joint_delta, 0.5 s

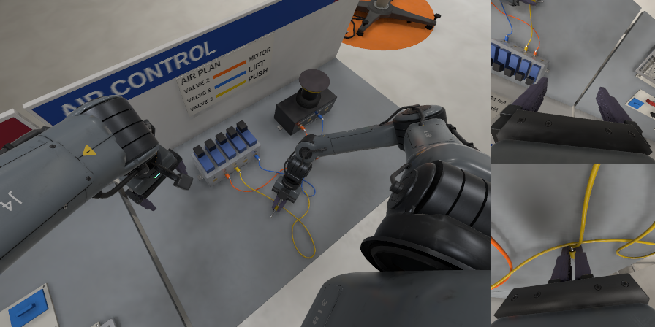R joints -5 63 -41 94 -46 2 -2, 239 -319 18, -3 52 -86, -100 -6 0, 13. L joints 127 -12 -127 88 -45 37 -167, 455 -86 396, 0 0 -100, 0 100 0, 94. Torso joints 604. Base. Camera 197 -50 896, 26 -35 -90, -80 -59 0

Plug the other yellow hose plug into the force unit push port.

R409607558592581528620488
